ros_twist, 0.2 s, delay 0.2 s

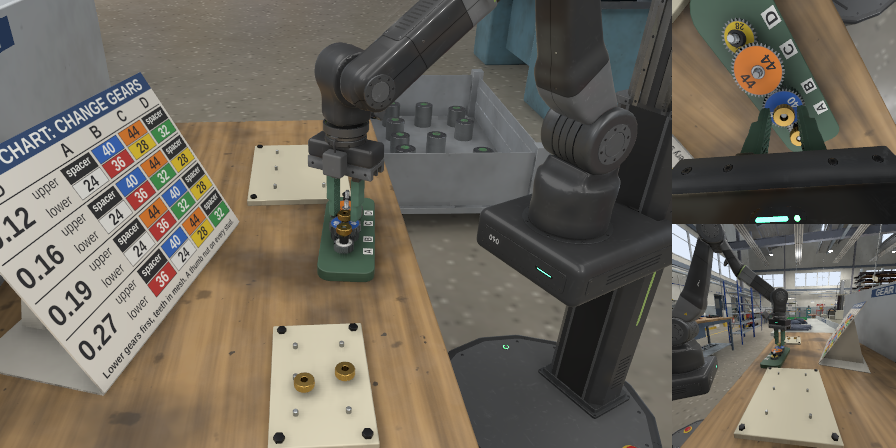R 502 -90 73, 0 0 -100, -51 86 1, 29. Camera 924 622 529, -43 -75 -50, -87 49 0

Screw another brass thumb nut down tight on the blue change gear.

twist: {linear: {x: -0.001, y: -0.003, z: -0.004}, angular: {x: 0.01, y: 0.02, z: 0.22}}
gripper: {position: 0.016}
